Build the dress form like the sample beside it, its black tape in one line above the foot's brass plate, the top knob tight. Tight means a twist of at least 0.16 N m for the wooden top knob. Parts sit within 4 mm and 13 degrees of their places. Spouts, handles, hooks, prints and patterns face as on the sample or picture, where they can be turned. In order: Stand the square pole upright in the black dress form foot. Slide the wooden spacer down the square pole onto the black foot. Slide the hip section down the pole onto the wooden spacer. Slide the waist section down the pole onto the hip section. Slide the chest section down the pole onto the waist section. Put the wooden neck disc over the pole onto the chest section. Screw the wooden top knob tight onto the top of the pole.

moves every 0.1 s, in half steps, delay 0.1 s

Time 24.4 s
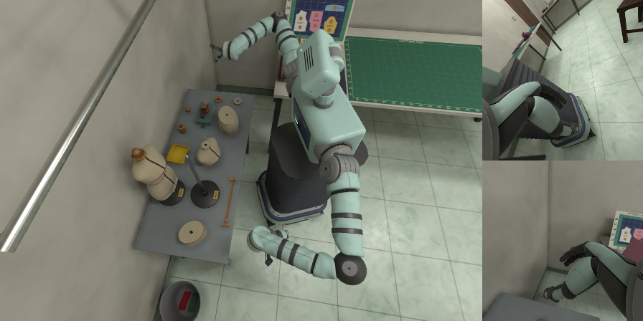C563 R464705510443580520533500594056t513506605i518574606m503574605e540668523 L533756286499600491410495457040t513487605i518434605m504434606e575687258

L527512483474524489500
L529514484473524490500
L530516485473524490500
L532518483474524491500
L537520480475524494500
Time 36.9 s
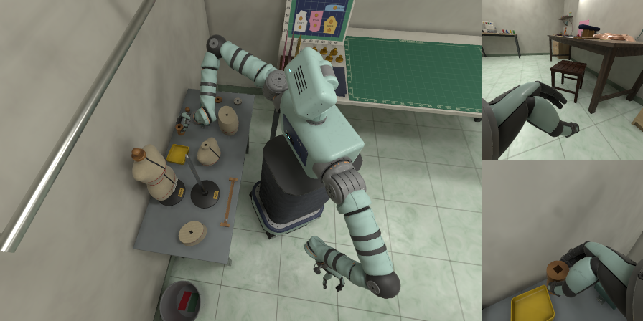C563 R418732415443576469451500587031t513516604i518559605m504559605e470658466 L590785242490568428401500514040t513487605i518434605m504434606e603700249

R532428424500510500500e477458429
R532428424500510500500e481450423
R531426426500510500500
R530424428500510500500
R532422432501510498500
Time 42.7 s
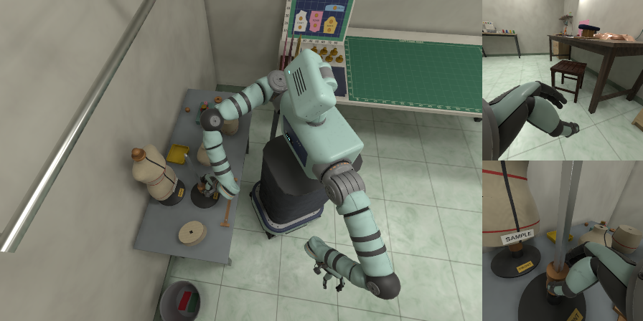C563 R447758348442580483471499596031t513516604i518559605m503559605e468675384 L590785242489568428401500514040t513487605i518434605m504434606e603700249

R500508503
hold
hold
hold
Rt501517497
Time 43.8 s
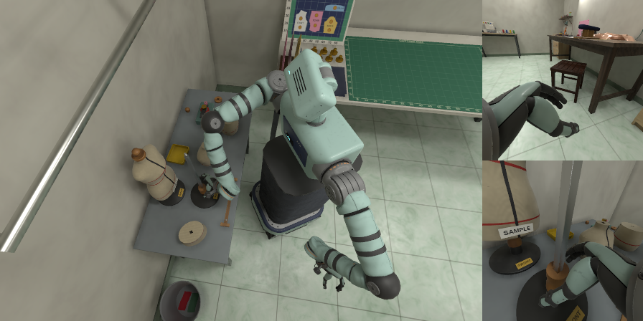C563 R447761349442580483471499596081t513488602i517596598m504592601e468677384 L590785242490568428401500514040t513487605i518434605m504434606e603700249

Rt500487490i500509494
Rm500506496
hold
hold
R515478506t500501501i500497502m500498502
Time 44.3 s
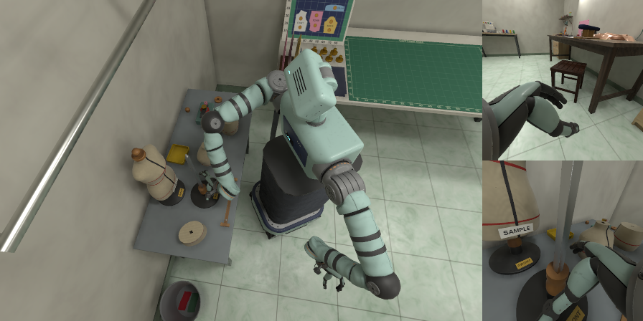C563 R447761349442580483471499596081t513469589i517610590m504610591e468678384 L590785242490568428401500514040t513487605i518434605m504434606e603700249

R529458511t500503503i500499501m500499500
R535448513t500505504i500495503m500497501
R537444517t500501501i500498502m500497502
R531438532499502502500t500502502i500498502m500499501
R519438553498504503500t500510506i500492504m500496502
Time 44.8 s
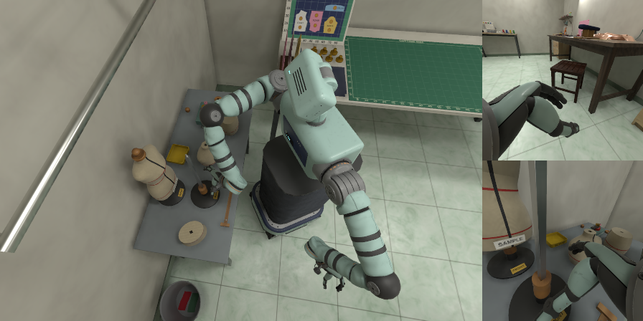C563 R455750352442579482471500596081t513472592i517606593m504607593e469667383 L590785242490568428401500514040t513487605i518434605m504434606e603700249

R498446572497504505500t500501501i500499501m500501500
R479456588496506509500t500505503i500495503m500497502
R467466597496510509500t500496498i501503499m500500501
R464472595496514509500
R464476585496516509500
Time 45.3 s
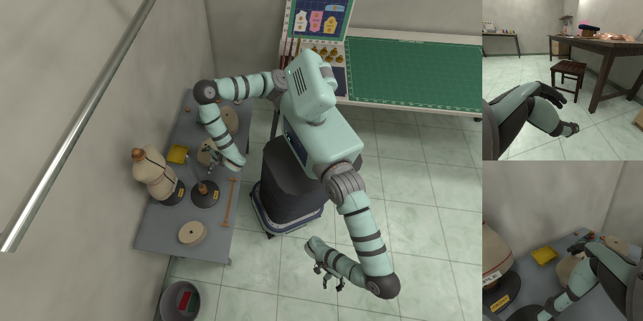C563 R451737374436575482476502597081t513476595i518603595m504605595e465651397 L590785242489568428401500514040t513487605i518434605m504434606e603700249

R468480576497518510500i500501499
R475486556499516509500
R484490536499512504500
R493494517
R498496506
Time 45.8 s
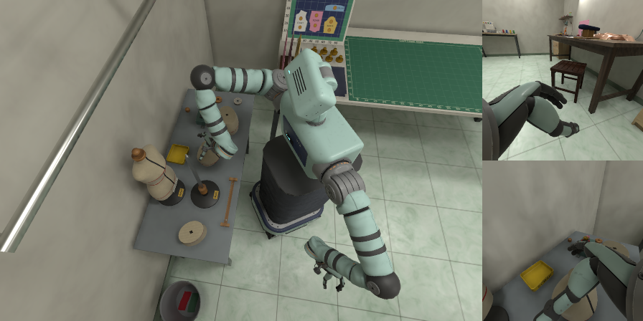C563 R443734389429570489488504599081t513473594i518605594m504606595e462647410 L590785242490568428401500514040t513487605i518434605m504434606e603700249

R500498503500502500500
hold
hold
R502496504
R502486504499500502500e505488496 L500488503e499492502
R502472501e513468492 L499474502e502478501
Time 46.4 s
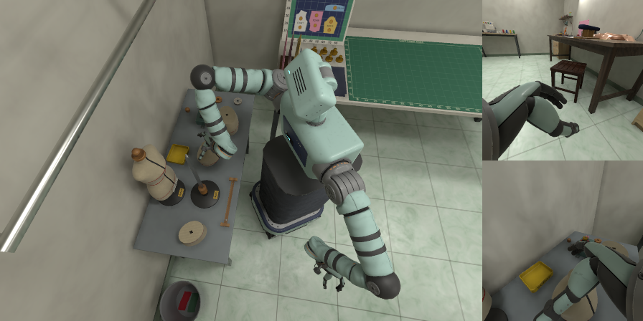C563 R443734389429570490489503599081t513473594i518605594m504606595e462647410 L590785242490568428401500514040t513487605i518434605m504434606e603700249

R503460502e519456491 L502462501499500502500e505466503
R505450503e521448495 L503452502e507458505
R502442501e521440498 L500442503e508450503
R500452503e517452497 L500450503e507456505
R500458503e514458498 L500454500e507460505
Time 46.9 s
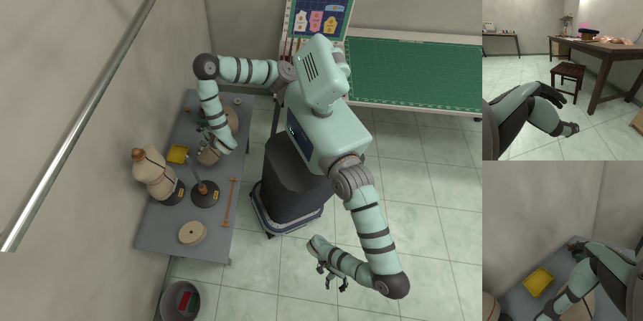C563 R444722389429569490489504599081t513473594i518605594m504606595e468633409 L590773242489568427401499514040t513487605i518434605m504434606e605689249

R500460503e513460499 L499456502e505462503
R500462503e511462498 L500460503e505464503
R500460503e511462498 L502460501e504464505
R500458503e511460498 L502458501e504460505
R500458503e511458498 L502454504e502460504
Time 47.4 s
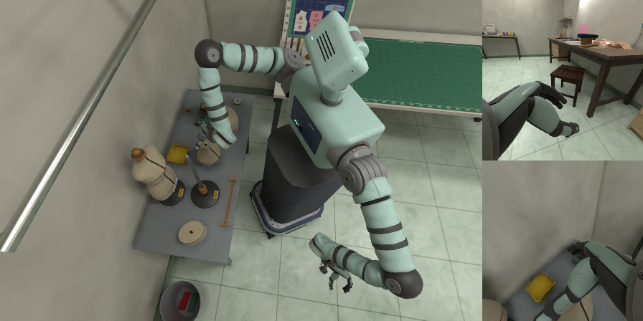C563 R443710389429569490489504599081t513473594i518605594m504606595e472621408 L590762242489568427401499514040t513487605i518434605m504434606e606678250

R500462503e510462497 L502458504e502462504
R500474503e505474493 L502472501501500498500e501474506
Re503488492 Le498488503
L500496503
hold
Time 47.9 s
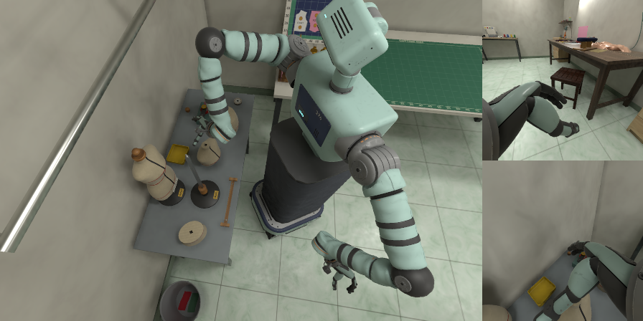C563 R443703389429569490489504599081t513473594i518605594m504606595e474612407 L590754242489568428401500514040t513487605i518434605m504434606e607670252

hold
hold
R503496502500500500500
B500499494
R500496503 B498497481
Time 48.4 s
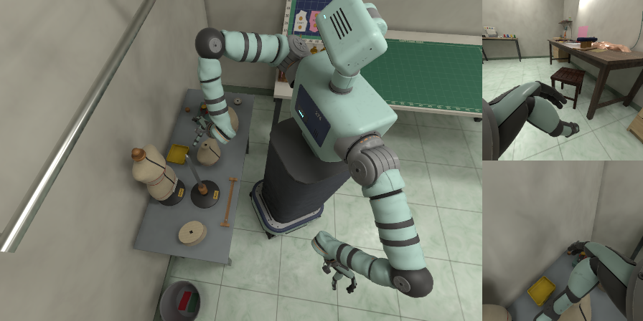C563 R443703389429570490489504599081t513473594i518605594m504606595e474612407 L590754242489568428401500514040t513487605i518434605m504434606e607670252

B497494465
B496491452
B495489442
B494488435
B493488432
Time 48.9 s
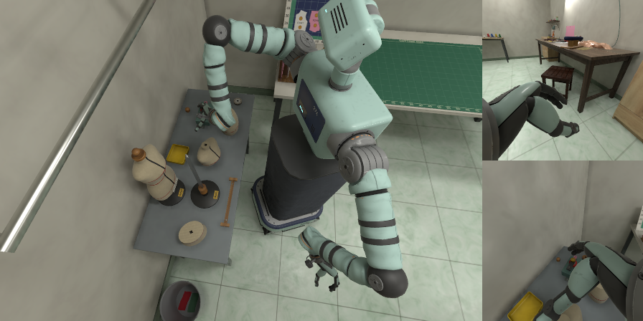C563 R446703412428570500504503600081t513473594i518605594m504606595e479612426 L570754245479568430404500529040t513487605i518434605m504434606e588670252

B493488433
B494489438
B496491447
B497493459
B498495473
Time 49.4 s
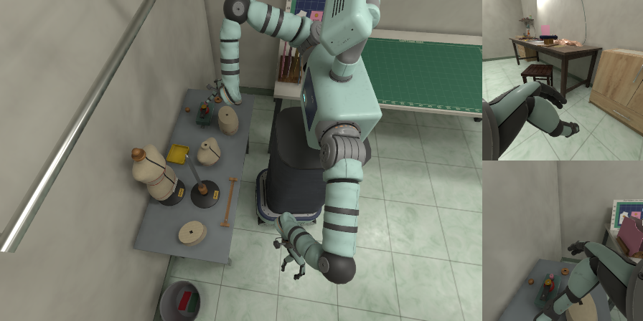C563 R459703449430570518528504596081t513473594i518605594m504606595e494612453 L539754257463568437414500551040t513487605i518434605m504434606e558670259

B499497488
hold
hold
hold
hold
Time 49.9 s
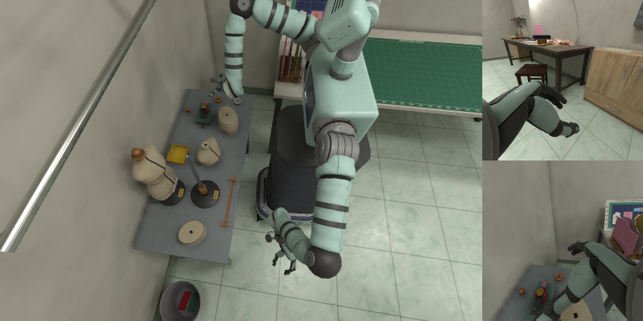C563 R463703456431570521533504594081t513473594i518605594m504606595e498612459 L533754260460568439417500555040t513487605i518434605m504434606e552670262

hold
hold
R510516497500508503500e490524493
R517536487499520504500e482546484
R520548482499528504500e480554466
